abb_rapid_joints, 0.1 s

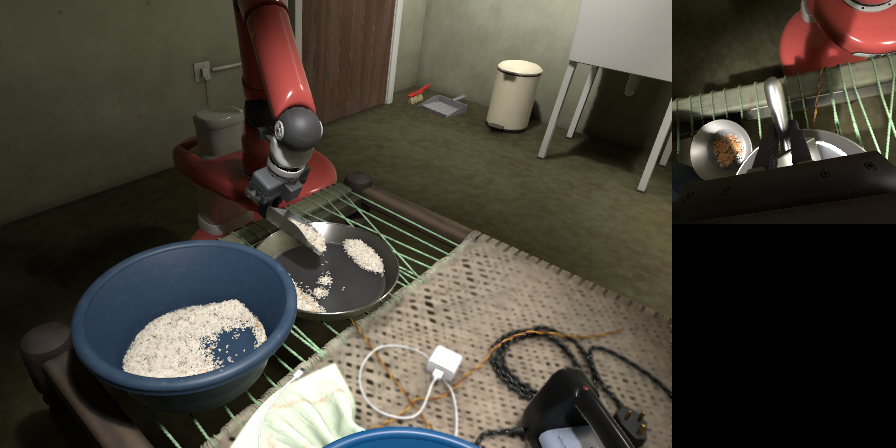R joints 49 26 19 104 -19 76 -23, 367 -265 103, -43 4 -90, -1 100 5, 16. Torso joints 186. Camera 1034 -826 625, -55 64 -54, 74 67 5
MoveAbsJ [48.7,25.8,18.7,103.7,-19.2,76.5,-22.9], vmax, fine, tool0;
g_MoveTo 15.8;
Set_torso [185.6];

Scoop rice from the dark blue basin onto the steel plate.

MoveAbsJ [42.7,27.2,17.0,103.1,-26.3,79.4,-15.7], vmax, fine, tool0;
g_MoveTo 0.1;
